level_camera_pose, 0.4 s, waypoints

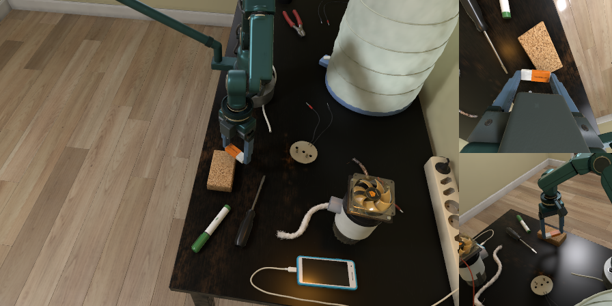R 14 699 508, 0 100 0, -72 0 69, 61. Camera 1519, -1 81 58, 100 1 0
R503675377500600500428500569061

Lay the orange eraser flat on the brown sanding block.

R495676372500600500401500517051
